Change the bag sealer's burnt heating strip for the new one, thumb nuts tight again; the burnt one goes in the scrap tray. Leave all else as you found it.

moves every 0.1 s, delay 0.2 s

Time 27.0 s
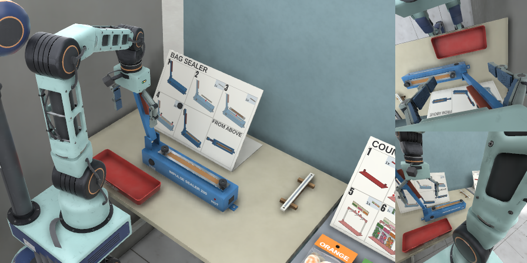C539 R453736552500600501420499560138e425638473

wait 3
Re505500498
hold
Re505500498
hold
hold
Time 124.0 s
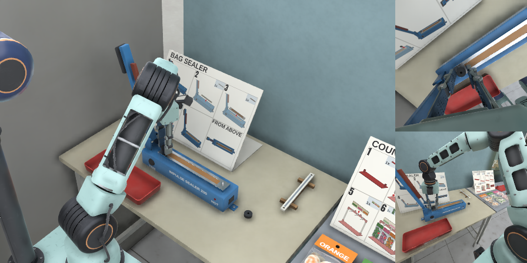C539 R474768556499600500533500406033e476657477

R500500500499555499500
R499500500499555500500
R499500500500555500500
R500500500500555499500
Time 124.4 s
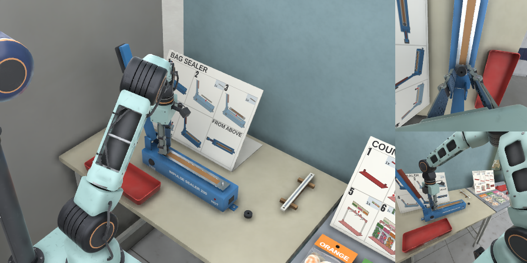C539 R474768556500600500445499417033e470655479

R500500500500554500500
R500500500500555500500
R500500499500556500500
R499501500499555500500
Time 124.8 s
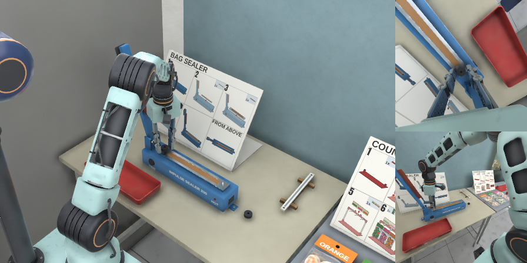C539 R474768556500600500401500484033e464654480

R500501500499555500500
R500500500500555500500
R500499500500555499500
R500500500499552499500
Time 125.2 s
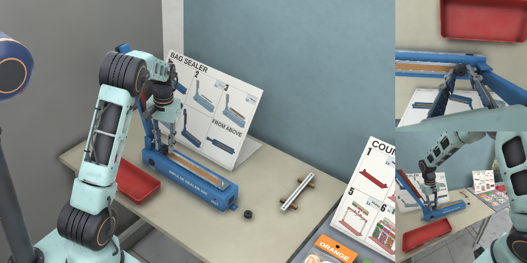C539 R474768556499600500422499563033e458653481

R500500500500536500500
R500500500500515500485
R500500499500503500500
hold
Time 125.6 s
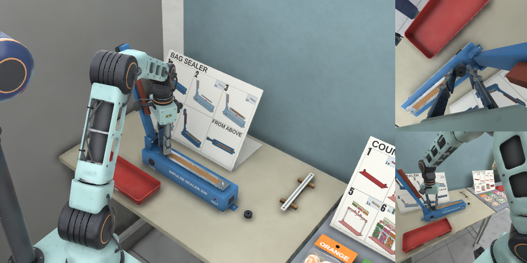C539 R474768556500600500464500593033e455653482

hold
R500500500
hold
R500500500500498500490
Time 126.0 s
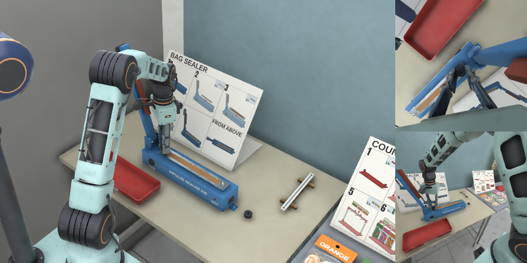C539 R474768555500600500465500594024e455653482

R500500500500481500500
R500500500500460500500
R500500500500448500500
R501500500500445500500
R500500500500445501500
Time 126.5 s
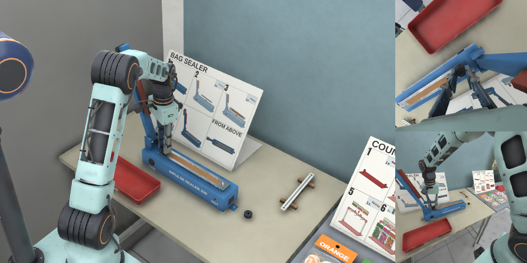C539 R474768555500600500431500573024e458653482

R500499501500445501500
R500499501500445500500
R500500500501444500500
R500500500501445501500
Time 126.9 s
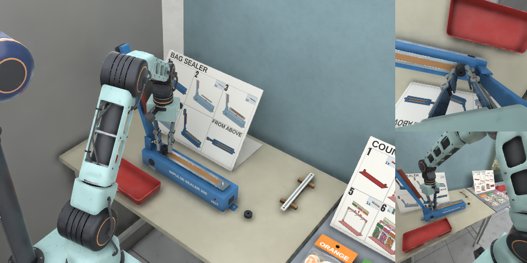C539 R474768555500600499400500499024e463654480

R500500501500446501500
R500500501500445500500e517504496
R500499500501445500500
R500499500501445500500
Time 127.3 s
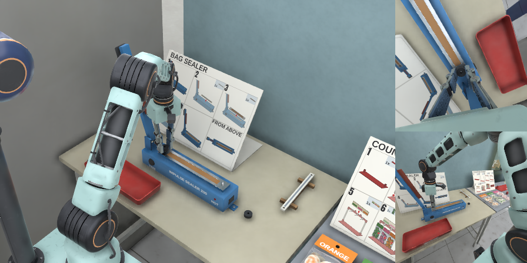C539 R474768555500600499433499426024e469655479

R500500500500445500500
R501500500500444500500
R501500500500444501500
R500500500500446500500
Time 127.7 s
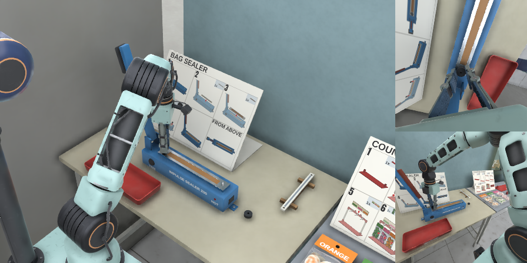C539 R474767556500600500510500401024e476657477

R500500501500447500500
R500498500500463500500
R501497500500486500500
R500497500
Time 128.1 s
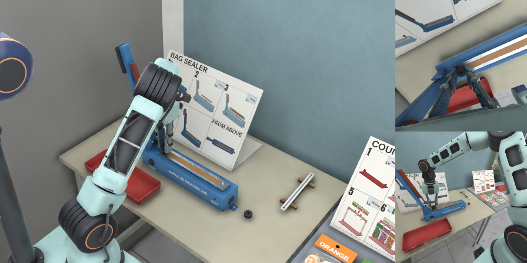C539 R474767556500600500578500437024e482659476

hold
hold
hold
R501493500
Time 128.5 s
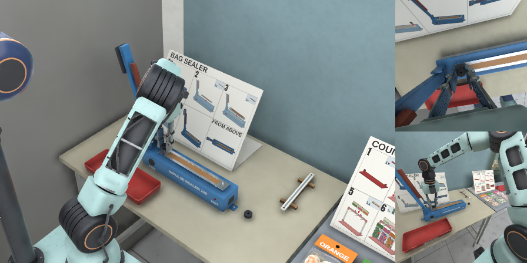C539 R474766556500600500581500441024e482659476

R504486499
R517487494500504500500
R532493489500508500500
R546497485500511501500
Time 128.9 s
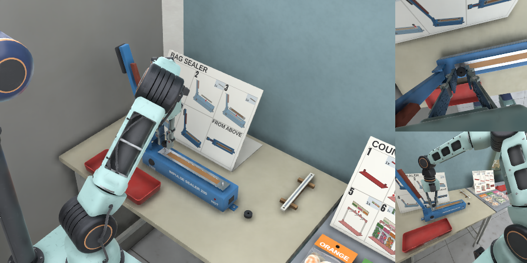C539 R477762555500600500580500440024e482658473

R555499483500513500500
R559500481500515500500
R559500481500515500500
R559500482500514500500
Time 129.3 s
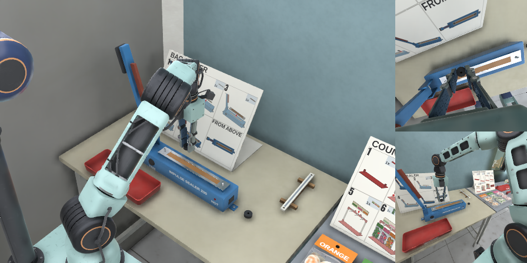C539 R500761548499600500567501426024e487658467

R559501482499514499500
R559502481499515499500
R555505482500514499500
R546521485500511499500
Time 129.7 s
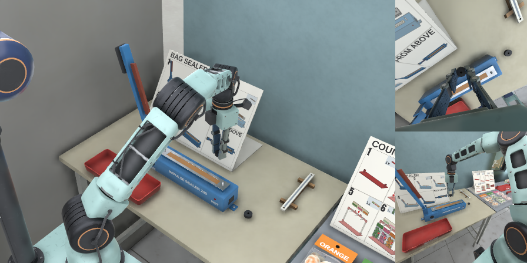C539 R526762541499600500549500413024e495663464

R532539490500507500500
R515548496500503499500
R505546499
R499534501
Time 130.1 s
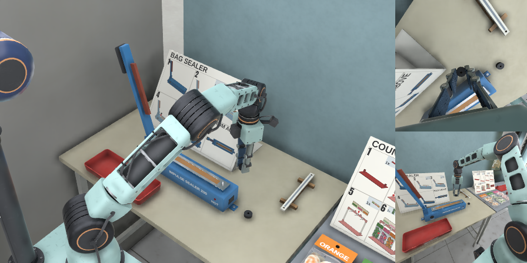C539 R541776537499600499539500408024e503671465

R499520501
R499511500
R499508500
hold
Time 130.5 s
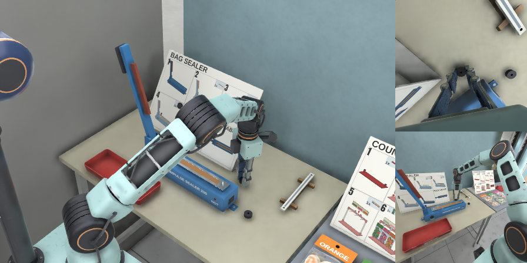C539 R540786537500600500539500408024e505675467

R500503501
hold
hold
R500500500
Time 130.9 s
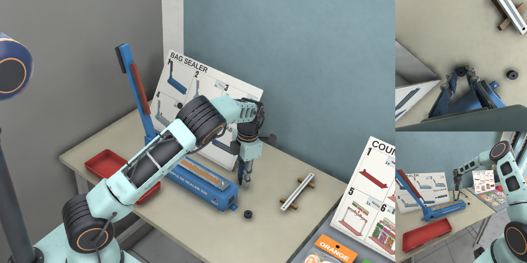C539 R540787537500600500539500408024e505675468

hold
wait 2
R500501500500500500513
hold
hold
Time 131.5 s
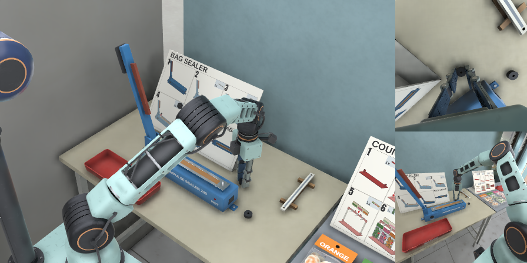C539 R540787537500600500539500408024e505675467

hold
R500496500
R500489500
R500477500
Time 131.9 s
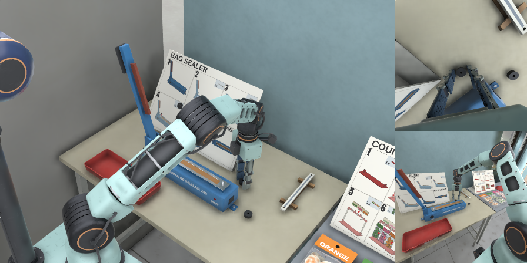C539 R540787537500600500539500408037e505675467

R499460501
R495449500500504500500
R484451498500513501500
R469465497500526501506
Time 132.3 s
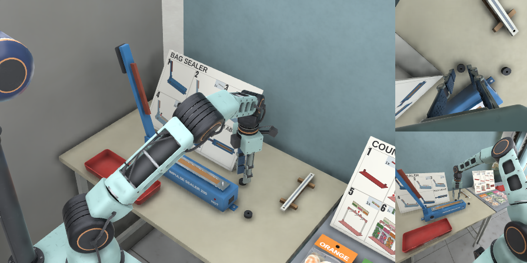C539 R540771537500600500536500407037e501668464

R453486496499540500500
R443501495499548500510
R441506495499550501500
R448504495499544501500
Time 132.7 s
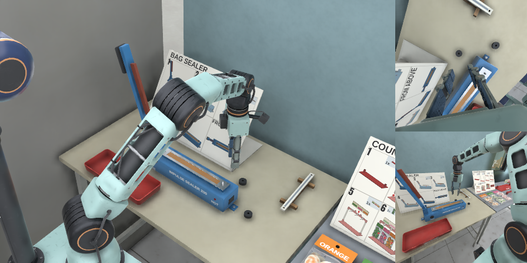C539 R525763535500600500493500400045e486656462

R464503497500531500500
R478502498500520500500
R491501499
hold
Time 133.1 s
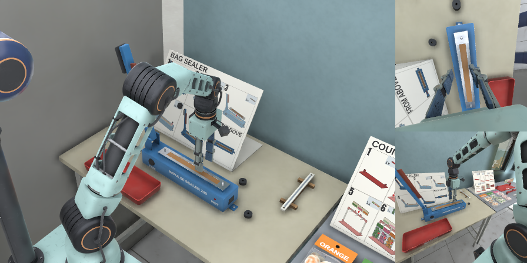C539 R505764533501600501440501420048e475649462

R500500500500500501500
hold
hold
R499505500
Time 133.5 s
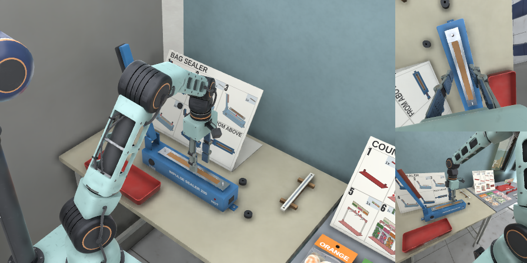C539 R504764533500600500437500423048e475649462

R497509500
R497512500
R498512500
R499511500
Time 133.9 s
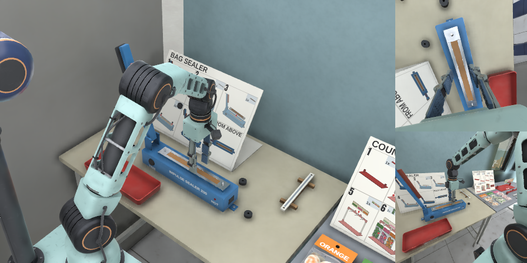C539 R503767533500600500437500423048e476650463

R500509500
R500505500
hold
hold
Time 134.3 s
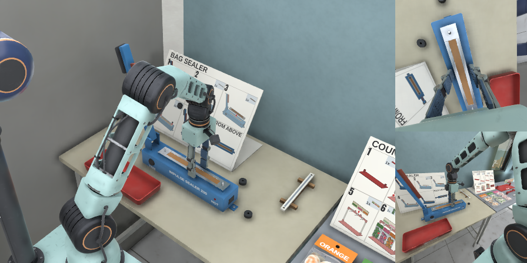C539 R503771533500600500437500423048e477651465

R500500500499500500480
hold
R500500500500500500500
hold
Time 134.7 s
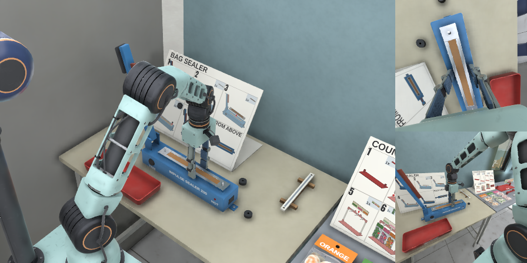C539 R503771533500600499437499423037e477651465

hold
hold
hold
hold
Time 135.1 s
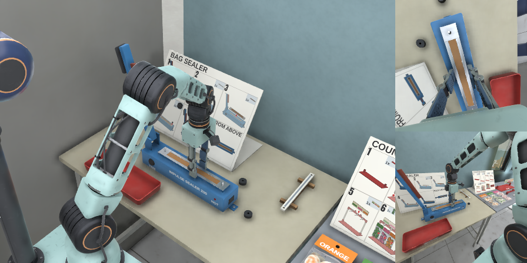C539 R503771533500600500437500423037e477651465

R500493500
R500485500
R500478500
R501476497
R502481485
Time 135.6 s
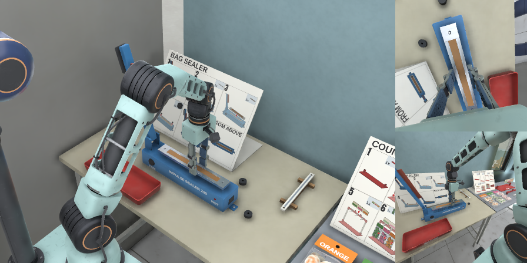C539 R503766533500600500437500423037e475649463

R503489471
R504495455
R505498446
R505501441
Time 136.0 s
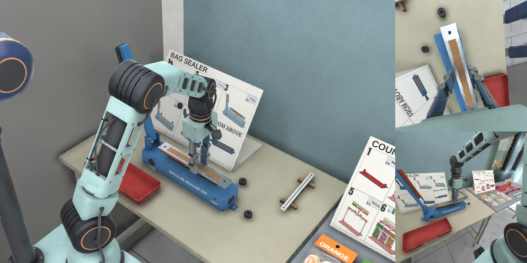C539 R505760521500600500437500423037e469644454

R505506444
R504524457
R502542474
R501549489
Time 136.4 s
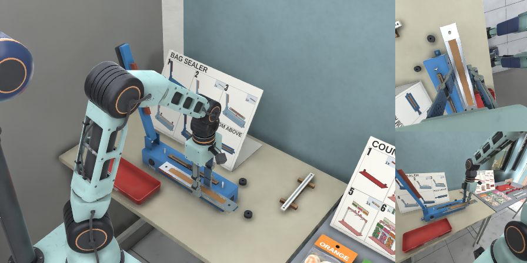C539 R507765498500600501437501423037e462641445

R500545497
R499533500
R500519500
R500511500
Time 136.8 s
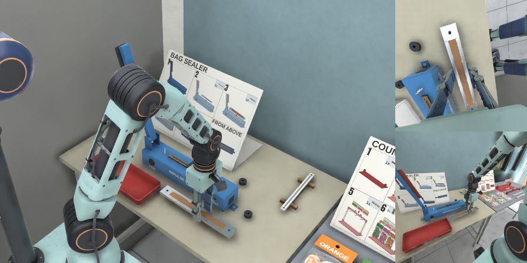C539 R508784495500600500437499423037e474646451

R500508500
hold
R500502500
hold
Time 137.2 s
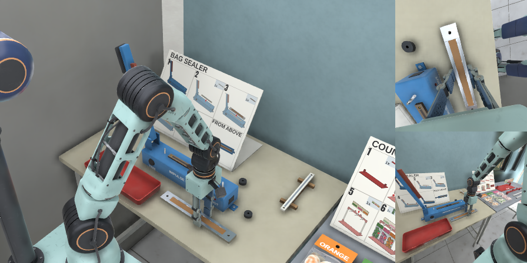C539 R508787495500600500437500423037e476647452

hold
R500500500
hold
hold
hold
R500500500500500500511
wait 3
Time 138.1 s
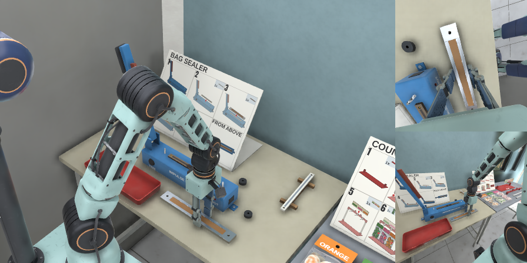C539 R508787495500600500437500423047e476647452

R500497500
R500490500
R500477500
R500459500
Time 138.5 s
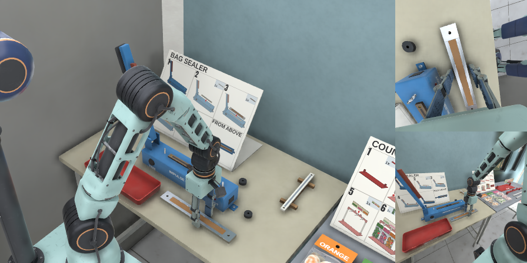C539 R508785495500600500437500423048e475646451

R500450506500500500495
R498452520
R495467537499500501488
R493487552
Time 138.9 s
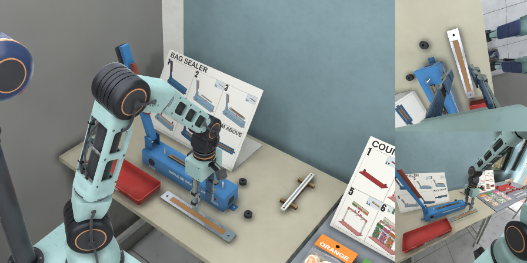C539 R507764501501600500437501423041e463641446

R493503560500500501490
R492508562
R493506555
R495504539
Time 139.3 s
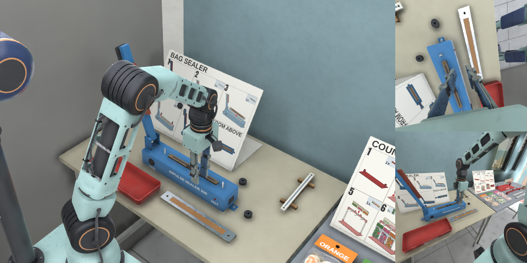C539 R503764523499600499437499423027e471646457

R497503522
R499501510
hold
hold
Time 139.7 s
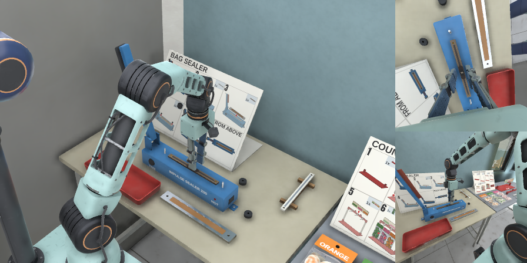C539 R501765534499600499437499423027e475650464

hold
hold
R499507500
R499514500
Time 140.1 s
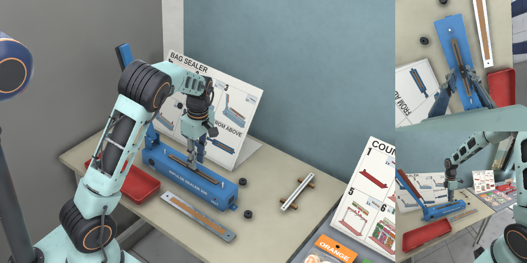C539 R501765534499600500437500423027e475650464

R499517500
R500514500
R500508499
hold
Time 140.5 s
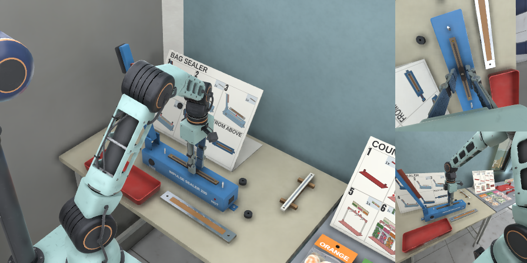C539 R501771534499600500437499423027e477651466

hold
R500500500500500499481
hold
R500500500500500500500
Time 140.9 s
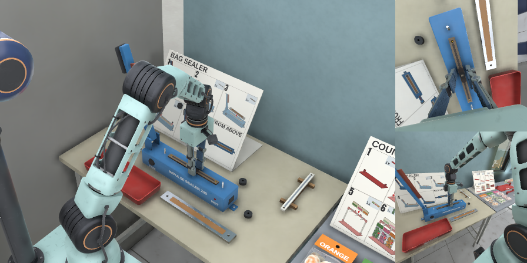C539 R501772534500600500437500423019e477651466

hold
hold
hold
hold
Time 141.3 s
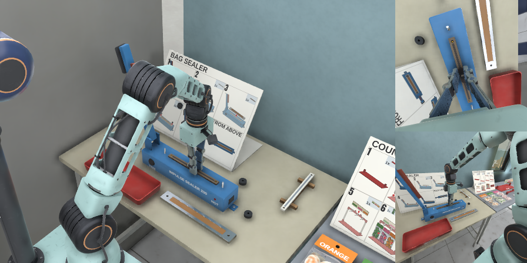C539 R501772534500600500437500423015e477651466

hold
R500492500
R500485500
R499479500
R494477498
R480483494
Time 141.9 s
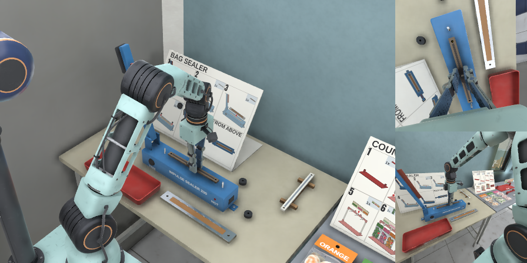C539 R501768534500600500437500423015e475650464

R464492489
R451498490
R443499494
R440500502
